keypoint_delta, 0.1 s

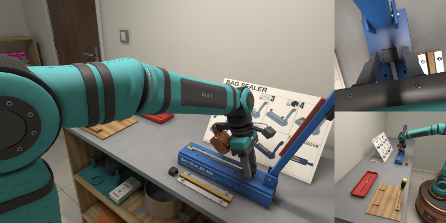R 274 436 516, 29 93 -23, -61 0 -79, 44. Base. Camera 518, 1 42 91, 100 -2 0

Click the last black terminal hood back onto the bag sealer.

R498487501
